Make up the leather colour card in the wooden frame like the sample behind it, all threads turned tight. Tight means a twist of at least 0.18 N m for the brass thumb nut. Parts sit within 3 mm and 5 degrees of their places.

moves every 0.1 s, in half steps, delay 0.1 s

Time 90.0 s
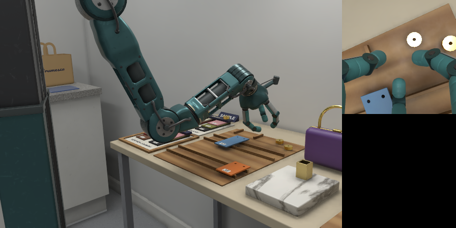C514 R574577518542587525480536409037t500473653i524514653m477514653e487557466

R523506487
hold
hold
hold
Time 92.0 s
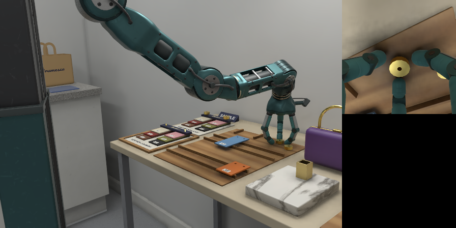C514 R584590519500600500469500405037t500473653i523514653m477514653e518533478

hold
Rt500506500i495497500m505497500
Rm509495500
Rt500506500i495497500m505497500
Rt500506500i494497500m505497500
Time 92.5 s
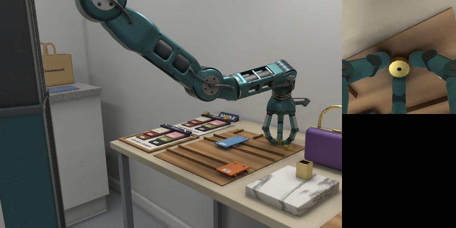C514 R584590519500600500469500405027t500478653i520511653m482510653e517534478

Rt500503499i497498499m503498499
Rt500505498i493496497m507496497
Rt500508496i489494494m511494494
Rt500509496i489494494m512493494
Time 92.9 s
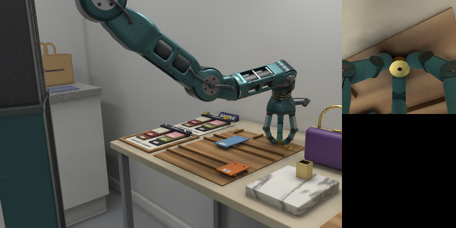C514 R584590519500600500469500405021t500481653i517510653m484509653e517534478

hold
hold
R500480500
R494460502
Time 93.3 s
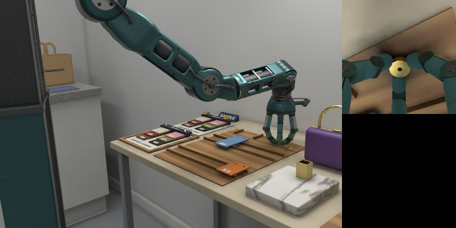C514 R584590519500600500469500405020t500482652i516509652m485509652e517534478

R469454511500494500500
R438460522500490500500
R414472533500486500500
R400482538500482500500
